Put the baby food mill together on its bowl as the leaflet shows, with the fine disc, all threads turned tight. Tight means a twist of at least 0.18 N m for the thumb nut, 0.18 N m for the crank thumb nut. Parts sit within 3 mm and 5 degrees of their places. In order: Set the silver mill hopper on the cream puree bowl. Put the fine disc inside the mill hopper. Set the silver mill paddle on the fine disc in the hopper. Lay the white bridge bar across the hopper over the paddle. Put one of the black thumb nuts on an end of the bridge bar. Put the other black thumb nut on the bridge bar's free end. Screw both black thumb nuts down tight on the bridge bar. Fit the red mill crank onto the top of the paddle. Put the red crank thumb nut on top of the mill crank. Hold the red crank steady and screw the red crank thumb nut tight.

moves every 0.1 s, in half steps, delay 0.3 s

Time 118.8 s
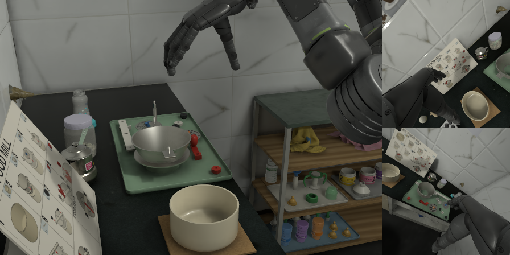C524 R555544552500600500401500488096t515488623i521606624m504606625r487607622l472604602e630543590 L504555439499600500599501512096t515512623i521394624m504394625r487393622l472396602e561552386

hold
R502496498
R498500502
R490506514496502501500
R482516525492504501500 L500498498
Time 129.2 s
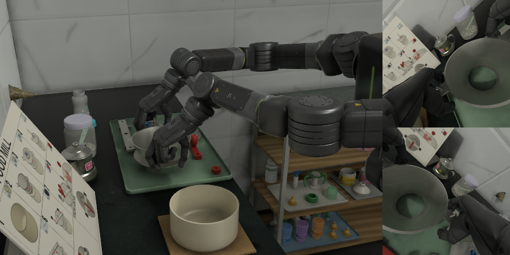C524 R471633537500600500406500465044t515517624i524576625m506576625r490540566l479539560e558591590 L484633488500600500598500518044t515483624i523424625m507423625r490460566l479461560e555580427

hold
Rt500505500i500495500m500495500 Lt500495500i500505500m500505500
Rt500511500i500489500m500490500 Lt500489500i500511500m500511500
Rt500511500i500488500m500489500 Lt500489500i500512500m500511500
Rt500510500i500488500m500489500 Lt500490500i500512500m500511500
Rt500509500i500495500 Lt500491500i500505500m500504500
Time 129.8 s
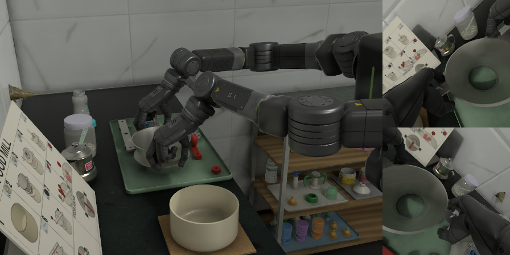C524 R471633537500600500406500465042t515518624i524575625m506575625r490540566l479539560e558591590 L485633488499600500598501518042t515482624i523425625m507424625r490460566l479461560e555580427

Rt500502500i500495500 Lt500498500i500505500m500505500
Rt500502500m500497500 Lt500498500m500504500
Rt500502499i500498499m500499499 Lt500498499i500502499m499501499
Rt501514496i499493498m500494498r500500498l500501498 Lt501486495i499507497m499505497r500500498l500500498
Rt500502500i500499500m500499500r500500499l500501500 Lt500498500i501500500m500501500r500501500l500499500
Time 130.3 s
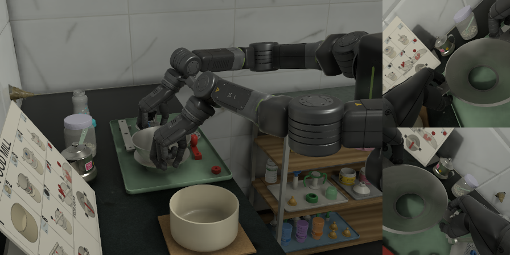C524 R471633537500600500406500465013t515532624i524560626m506561625r490540566l479539560e558591590 L485633488499600500598500518013t515467624i523440626m507439625r490460566l479461560e555580427

Rt501507498i499496499m500496499r500500499l500500499 Lt500494498i500504499m500504499r500500499l500500499
Rt501512495i499494497m500494497r500500497l500500497 Lt502485494i498508497m500508497r500500497l500499498
Rt501513495i499493497l501500497 Lt503476489i497513495m499512495
Rt501507498i499495499m500497499r500500497 Lt502484493i498510496m499508497r500500497l501500497
R502482498t500504499r500500497l501501498 L502482498t501490496i499510497m500504499r500500497l501499498
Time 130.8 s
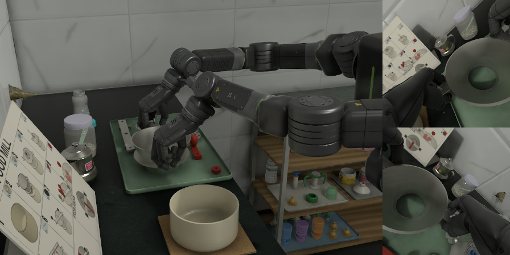C524 R471633537500600500406500465000t516540622i523555624m506556624r490540565l479539559e558591590 L485633488499600500598501518001t516460622i523445624m506444623r490460565l479461559e555580427

R504460498t500503499l500500498 L502460498t500494498i499507498m500501500l501499498
R504438496t500502500i499496499m500500501r500500497l500500498 L504438496t500497500i499506499m500500501r500500497l500500498
R506426492t500499501i500498500m500501502r500501497l500500498 L506426492t499500501i499504499m500498501l500500498
R508426476t500498501i500499500m500502501 L510428476t499502501i500503499m500497501r500499497l500500498
R514436456t500498501i500499500m500503501l500501499 L516438454t499502500i500502499m500496501l500499498e500466452
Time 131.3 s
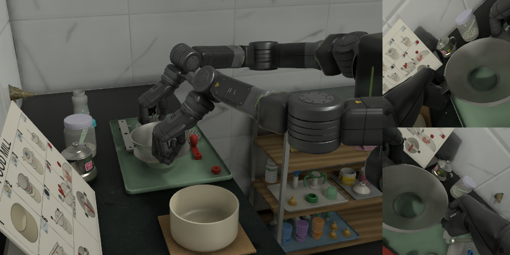C524 R471628537500600500406500465000t516543621i523554624m506552622r490540560l479540554e558590590 L484628488499600500598501518000t516456621i523446624m506449622r490460560l479459555e555578427

R522452434t500498501i500499500r499501501l500501501 L522454434t499501500i500501500r499498499l500499499e502472432
R527468420i500501500m500502501r500501502l500500502 L527468418t500501501i500499501m500498501r499499501l500500501e505484418
R529480412t500499500r500500503l500499503 L529480412t500502501r500500503l500501503e511490412
R529486408t500499500r500499503 L531486410m501498501r500501503
R529484410m500501500r500499503l501499502e464500458 L529486410r500501503l501501503
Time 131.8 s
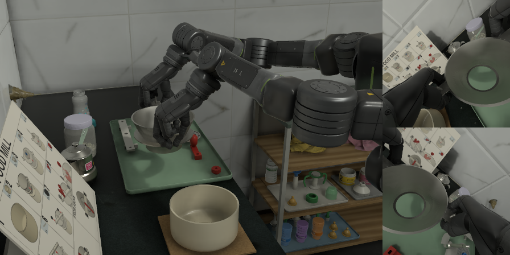C524 R474613526500600500406500465003t515537624i523555625m506555624r490541558l478541553e553588587 L488613478499600500598501518001t515462623i524446625m506445624r490458557l478459552e555569416

R529486410l501500502 L529486410t500501500r500500503
R529486412r500500502 L529486412l501501502
R529486414l500500501 L529486414r500500502
R526486428l500500501 L525488426l500500501
R520490444r500500501 L520490444i500500499r500500501l500500501e524494458
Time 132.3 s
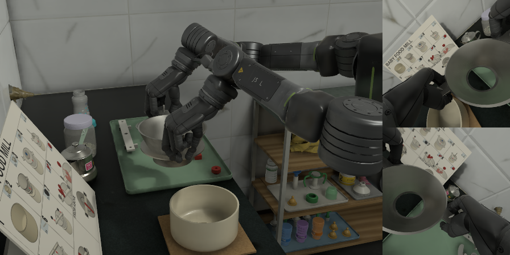C524 R481610502500600500406500465006t515535624i523556625m506557625r490541563l479540557e543588576 L495610454499600500598501518006t515465624i524445626m507443625r490459562l479460556e560568392

R514492466 L512492468r500500501e516492474
L506494488l500500501
L504496498500500498500t500499500
R502496500 Lt500496499m500501500
Rl500500501 Lt500495499r500500498l500500498
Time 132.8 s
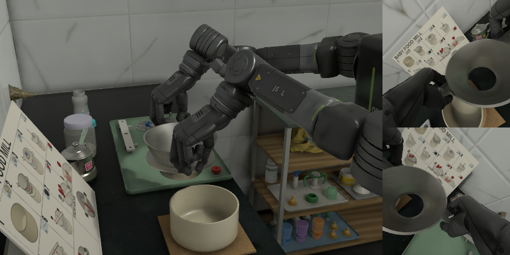C524 R486608487500600500406500465006t516535624i523556625m506557625r490541564l479540558e536589565 L499608439499600500598501518007t515466624i524445625m507443625r490459564l479461558e567568377

R508498486 L508498486i500501500
R518498468 L518496468t500498500r500500498
R528496448 L528496448
R534496434e480496454 L534496436t501500500m500499500
R538496430 L536498430r500500501
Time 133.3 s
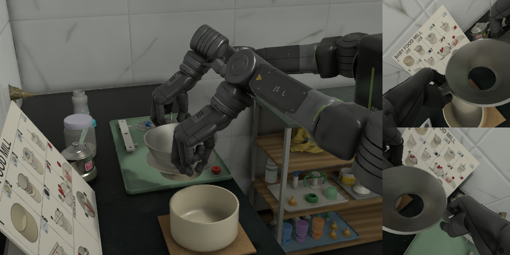C524 R486608487500600500406500465006t516535624i523556625m506557625r490541564l479540559e535589564 L500608438500600500598500518004t515463624i524444625m507444625r490459563l478461557e568568376

R538496430 L536498430l501500501
R536502434 L536500434t499500500e552502450
R530508442 L532508444r500500501
R522518460 L522518460r500500501l500500501
R514532480 L512532478
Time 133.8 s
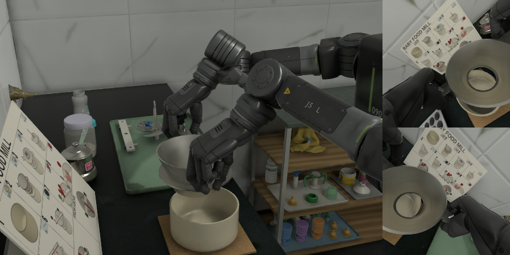C524 R495608469500600500406500465006t516535624i523556625m506557625r490541564l479540559e530589552 L508608420500600500598500518006t516465624i524444625m507443625r490460563l479461557e579569362

R506536494 L504534494r500500501
R502536500 L502534502
R500530502 L502528502
R502524502 L504524500
R502518502 L502520500
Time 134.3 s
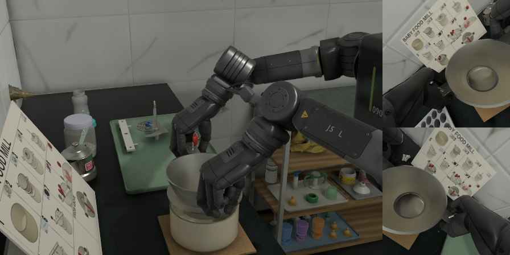C524 R499616461500600500406500465006t515535624i523556625m506557625r490541564l479540559e529592544 L512615412500600500598500518007t515466624i524444625m507443625r490460564l479461558e587573355

R502516502 L502518502
R502512500 L502512502
Rt499500500
Ri500502500m500501500 L502500500
R502498502i500503500r500500502l500499501
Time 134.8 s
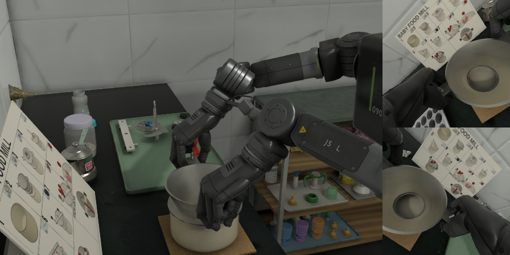C524 R499622461500600500406500465006t515535624i523556625m506557625r490541564l479540559e531596545 L512621412500600500598500518007t515465624i524444625m507443625r490460564l479461558e587576355

hold
Li500497500m500499500r500500502l500500502
L502498502i500496500
R500500504 L502498504
Li500499500
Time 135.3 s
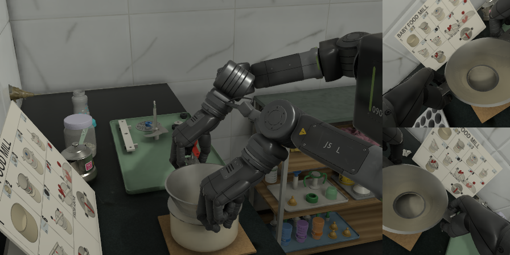C524 R499623461500600500406500465007t515535624i523558625m506558625r490540566l478539560e531597545 L512622412500600500598500518006t515465624i524445625m507443625r490460565l479461558e587577355

L500498502
hold
Li500501501
Rt500496500i500503500m500504500 Lt500504500i500497501m500496500
Rt500491500i500509500m500510500 Lt500509500i500490500m500490500
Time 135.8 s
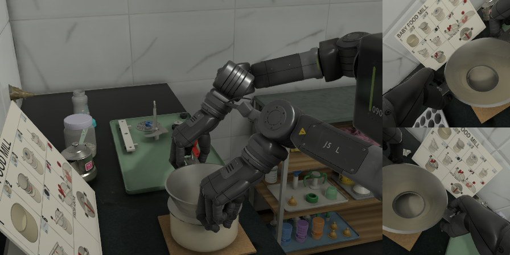C524 R498623461500600500406500465008t515535624i523558625m506558625r490541566l478539560e531597546 L512622413500600500598500518008t515465624i524441625m507442625r490460566l478461560e587577355

Rt500486500i500514500m500514500 Lt500514500i499484499m500486500
Rt500486500i500514500m500514500 Lt500514500i500485500m500486501
Li500491500
hold
hold
hold
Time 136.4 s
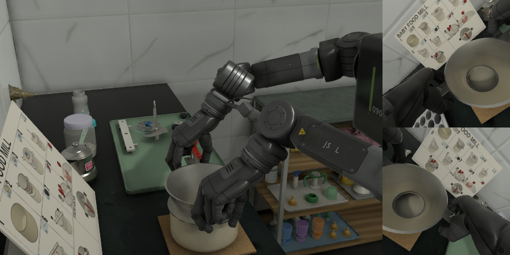C524 R498623461500600500406500465030t515525624i523570625m506570625r490541566l478539560e531597546 L512622413500600500598500518031t515475624i523429625m507430625r490460566l478461560e587577355

hold
hold
R502472502t501503500i500498500m500498500 L502488502
R502444502t501504500i500499500m500499500 L502476502
R502422502t501516497i500493499m500494499r500500498l501501498 L502462500e500478498
R502416506t500501500i501500500m500500501r500499500l501500500e486452490 L504456500e500474500
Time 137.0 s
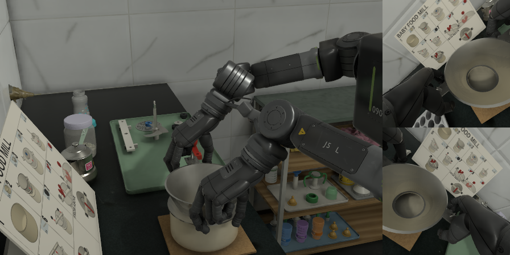C524 R498623461500600500406500465043t515518624i523576625m506576625r490541566l478539560e531597546 L512622413500600500598500518044t515482624i524423625m507424626r490460566l478461560e587577355

R496422520t501511498i500494499m500494499r500500498l500500499 L502452500e498474502
R488438540500502500500t500494502i500501501m500500501r500500501l500500501 L502448502
R478464570 L502448502
R473482594500502500500 L502448502
R467496614500502500500 L502450500500504500500
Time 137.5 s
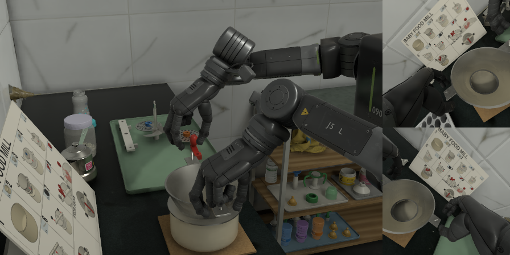C524 R498604464500600500406500465027t516529623i524570624m506571624r490540565l479539559e528587545 L512612413500600500598500518044t515482624i524423625m507424626r490460566l478461560e586572355

R463500622500502500500 L502454496500506500500
R461502626500504500500 L506460486500512502500
R463500626 L508466478500518500500
R463500624500502500500e555490582 L510474470500524500500
R461500626500502500500 L510480466500528500500
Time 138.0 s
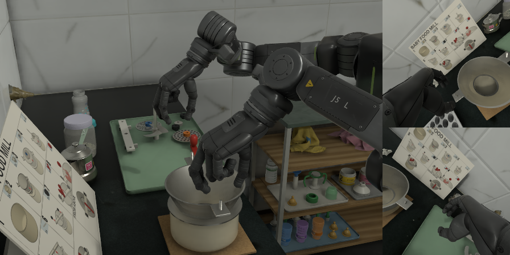C524 R489601491500600500405500467035t515522625i524572625m506572625r490540566l479539560e535586564 L512600412500600500599500515044t515482624i524423625m507424626r490460566l478461560e587567356

R461502624500504500500 L512488464500530500500
R463502624 L512492464500532500500
R463502624 L512494464500532500500
R463500624500502500500 L512494464502532500500
R463500624502504500500 L512496464502532500500e530506484
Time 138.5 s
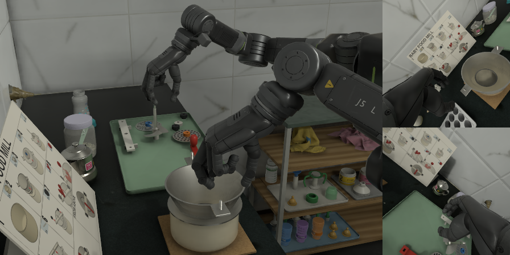C524 R479602525500600500405500470035t515522625i524572625m506572625r490540566l479539560e549585584 L514595404500600500600500491044t515482624i524423625m507424626r490460566l478461560e594567350

R463500622502504502500 L512494462500530502500e528504486
R463502622 L512494462500530502500e522504490
R465504616500502502500 L512494464500532500500
R471518596500504500500 L512496464500532500500
R479536574 L512496462500532500500
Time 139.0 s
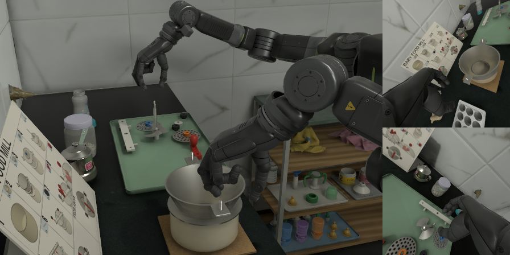C524 R469602555500600500404500472035t515522625i524572625m506572625r490540566l479539560e558583592 L517594395500600500594500465044t515482624i524423625m507424626r490460566l478461560e602569346

R488558544 L512494462500530500500
R494574524 L514494464500530500500
R500580510 L514494466500528500500
R502576502e514514508 L512494470500526500500
R502560498 L508496476500520500500
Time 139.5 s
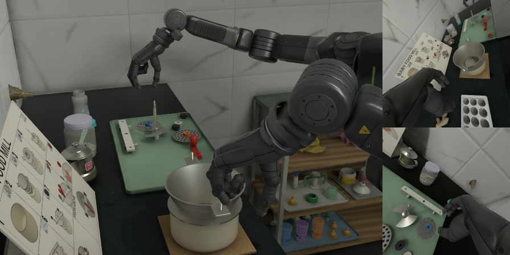C524 R462613579501600499404501473035t515522625i524572625m506572625r490540566l479539560e559583593 L519592385500600501578501438044t515482624i524423625m507424626r490460566l478461560e605571344

R502542498 L506498484500514500500
R502520498 L504498490500508500500
L504498496
hold
hold
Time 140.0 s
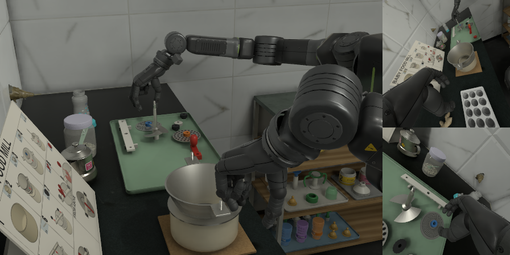C524 R462629580500600500404500474035t515522625i524572625m506572625r490540566l479539560e561587594 L521592379500600501565501424044t515482624i524423625m507424626r490460566l478461560e605572344

hold
R502498500
L502498498
L502500496
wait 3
R504516496
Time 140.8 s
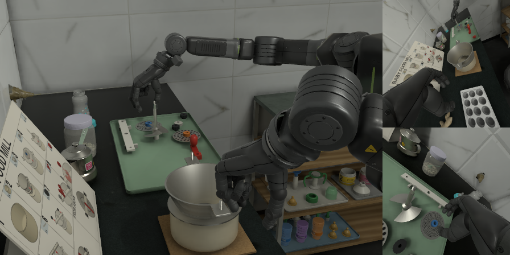C524 R462630580500600500404500474035t515522625i524572625m506572625r490540566l479539560e561588594 L521592379500600501565501424044t515482624i524423625m507424626r490460566l478461560e605572345

R504536496
R504548496
R502548498
R502540498
R502528498
hold
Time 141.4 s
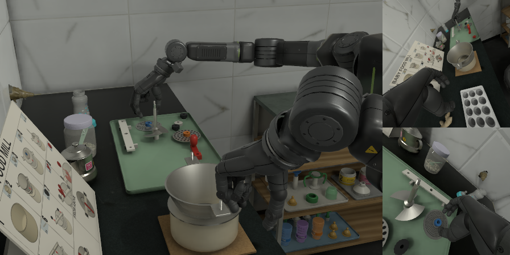C524 R462636579500600500404500474035t515522625i524572625m506572625r490540566l479539560e562590594 L521592378500600501565501424044t515482624i524423625m507424626r490460566l478461560e605572345

R504502500
hold
R502500500t500499500
Rt500504500i500497500m500497500
Rt500506500i500491500m500491500
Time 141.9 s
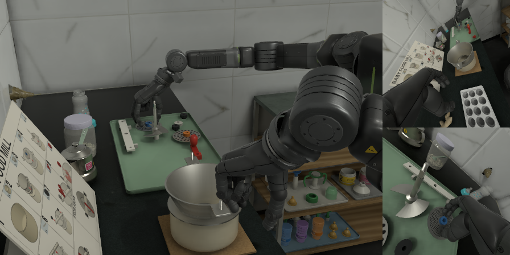C524 R462643579500600500404500474035t515522625i524572625m506572625r490540566l479539560e562592594 L521592378500600501565501424044t515482624i524423625m507424626r490460566l478461560e605572345

Ri500489500m500489500
Rt500506500i500494500m500495500
Rt500506500i500496500m500496500
Rt500506500i500499500
Rt500504498i500497499m500498499
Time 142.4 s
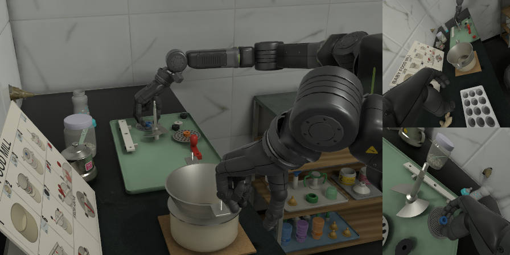C524 R462643579500600500404500474024t515525625i524565626m506564626r490540566l479539560e562592594 L521592378500600501565501424044t515482624i524423625m507424626r490460566l478461560e605572345

Rt500507497i499496498m500497498r500500498l500500498
R502496500t500508497i499495498m500497498r500500497
R502478500m500497499l501500497
R502456500r500500497
R502426498r500500497l501501497
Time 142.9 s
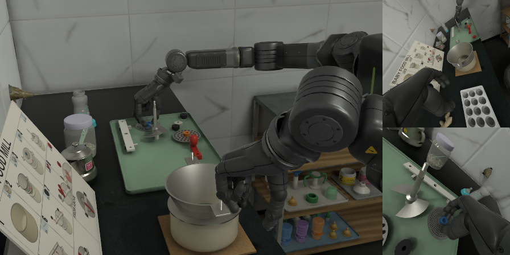C524 R462643579500600500404500474015t515530624i524561625m506561625r490540565l479539559e562592593 L521592378500600501565501424044t515482624i524423625m507424626r490460566l478461560e605572345

R504404498r500500497
R502394500 L504498498
R502394498r500500497l500500498
R506400486
R510410474e490474496
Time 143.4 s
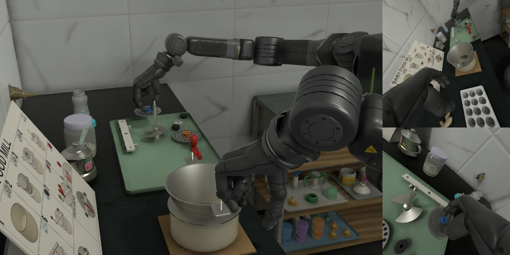C524 R462630579500600500404500474015t515531624i524561625m506560625r490540561l479540555e562588594 L521592379500600501565501424044t515482624i524423625m507424626r490460566l478461560e605572345

R518432448500498500500t501507499r499501498l500501498
R525452426500496500500
R533474400
R539486382500496500500m500497499r500501499l500501499
R541494374500496500500
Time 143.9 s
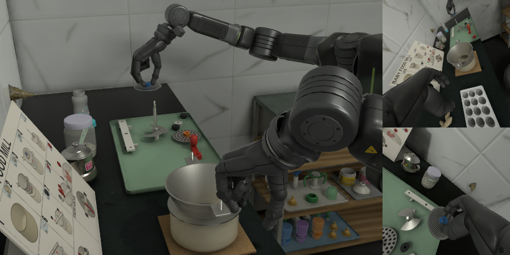C524 R464605571500600500404500473015t515531624i524561625m506560625r490541557l479541552e559582593 L521592379500600501565501424044t515482624i524423625m507424626r490460566l478461560e605572344

R539494376500496500500
R541494374500496500500r500502499
R541492374500494500500
R541492376e458504458
R541494376498496500500
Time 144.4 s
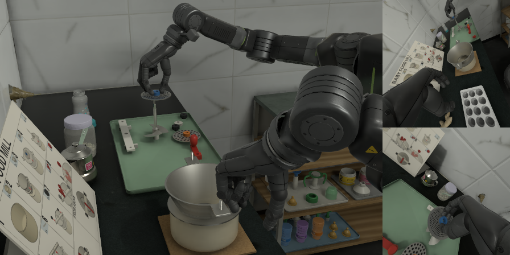C524 R473603544500600500405500470015t515531624i524561625m506560625r490542556l478542551e556583591 L521592378500600501565501424044t515482624i524423625m507424626r490460566l478461560e605572344

R541494376498496500500
R539494378500494498500
R539492376
R541492376500496500500
R541494376500496500500e453496412
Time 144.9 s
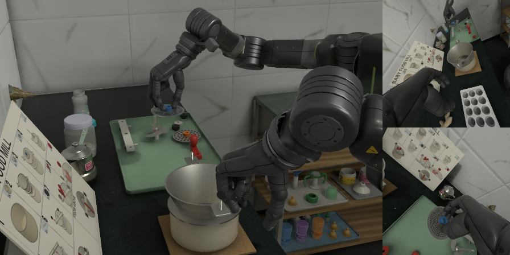C524 R484602507500600500406500466015t515531624i524561625m506560625r490543556l478542551e545586579 L521592378500600501565501424044t515482624i524423625m507424626r490460566l478461560e605572344

R541494380498494500500e459492410
R539494384
R537496390500496500500
R533494394500496500500
R533496400500496500500
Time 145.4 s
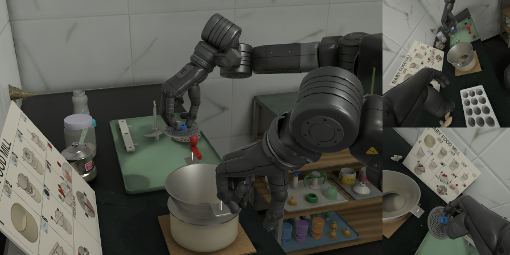C524 R494600474500600500408500462015t515531624i524561625m506560625r490543556l478542551e532586556 L521592378500600501565501424044t515482624i524423625m507424626r490460566l478461560e605572344

R533498406498496502500
R531500412498496502500
R524506428500496500500e500492436
R518512448
R510522474
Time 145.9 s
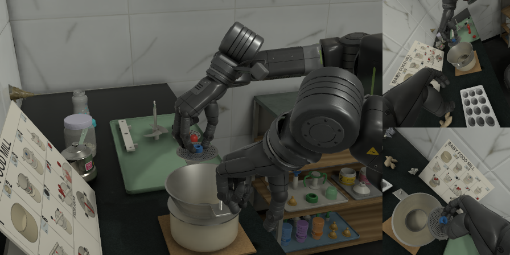C524 R502600449500600500409500459015t515531624i524561625m506560625r490543556l478542551e526584531 L521592378500600501565501424044t515482624i524423625m507424626r490460566l478461560e605572344

R506528492
R502518502
hold
hold
hold
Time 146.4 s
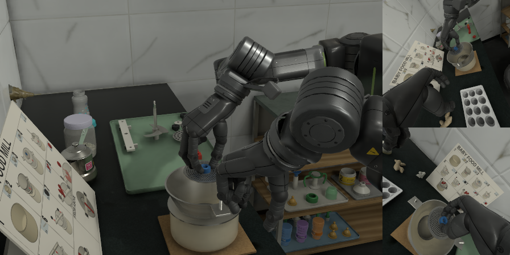C524 R505606436500600501409500458015t515531624i524561625m506560625r490543556l478542551e527585521 L521592378500600501565501424044t515482624i524423625m507424626r490460566l478461560e605572344

R502518504
R500538504
R500554504
R502558504
R502562504
R502558502
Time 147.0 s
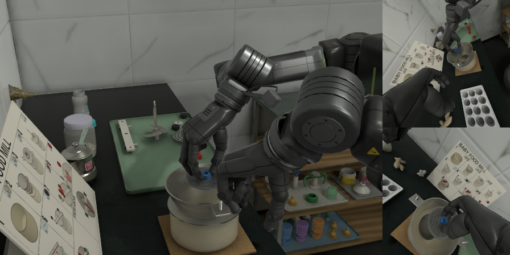C524 R505609437500600501409500458015t515531624i524561625m506560625r490543556l478542551e527588522 L521592378500600501565501424044t515482624i524423625m507424626r490460566l478461560e605572344

R502548502e506522508
R500532502e502510508
R500516504e502506504
hold
hold
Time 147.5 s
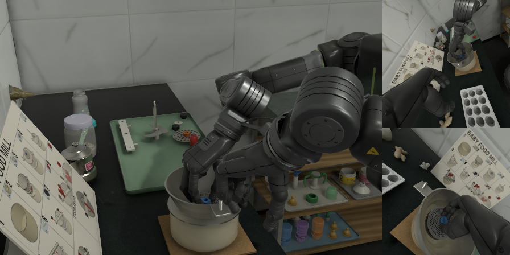C524 R505626437500600500410500457015t515531624i524561625m506560625r490543556l478542551e529597524 L521592378500600501565501424044t515482624i524423625m507424626r490460566l478461560e605572344

hold
R502504502
R502510500498500498500
R502514502
R500512502
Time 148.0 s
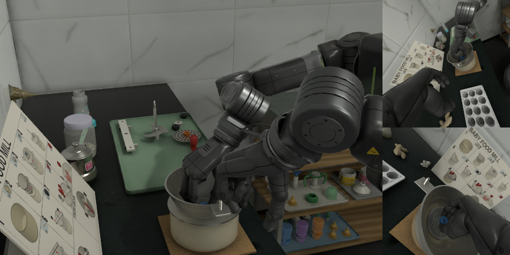C524 R505628437500600500409500458015t515531624i524561625m506560625r490543556l478542551e529597525 L521592378500600501565501424044t515482624i524423625m507424626r490460566l478461560e605572344

hold
R502500502
hold
hold
hold
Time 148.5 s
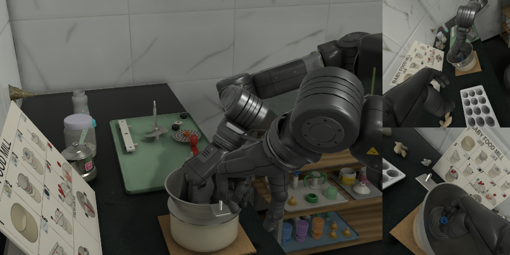C524 R505631437501600500409501458015t515531624i524561625m506560625r490543556l478542551e530599525 L521592378500600501565501424044t515482624i524423625m507424626r490460566l478461560e605572344

hold
hold
R500498504
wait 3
Rt500503499i500498500m500498499
Rt499500500i500499500m500499500
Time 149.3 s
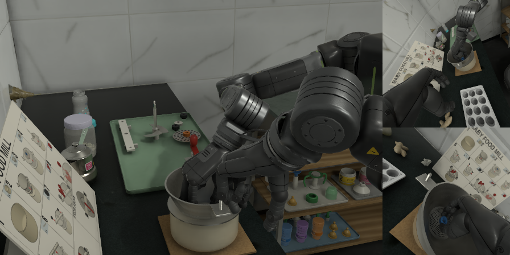C524 R505631437501600500409501458015t516531624i524561625m506560625r490543556l478542551e530599526 L521592378500600501565501424044t515482624i524423625m507424626r490460566l478461560e605572344

Rt500499500i500501500m500501500
Rt500499500i500502500m500502500
Rt500498500i500503500m500503500
Rt500497500i500503500m500503500
Rt500495500i500504500m500506500r500498504l500499503
Rt500495500
Rt500496500i500503500r500498507l501498506
Rt500499500r500500504l500499504
Rt500501500i500501500r500500504l500500503
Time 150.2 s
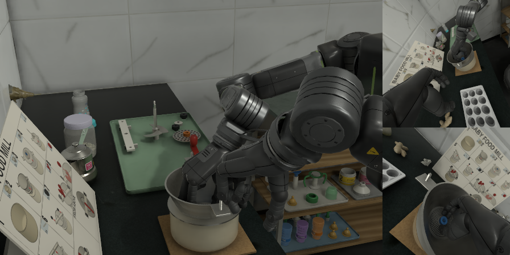C524 R505631437501600500409501458025t515526624i524566625m506566625r490542558l478541552e530599526 L521592378500600501565501424044t515482624i524423625m507424626r490460566l478461560e605572344

Rl500500502
Rr500500502
Rr500500502
Rl500500501
R502484502t500503500i500499500m500499500r500499501l501499501
R502458502t501511498i499495499m500495499r500499499l501500500
R502432502t501520494i499490498m499491497r500500497l501500497
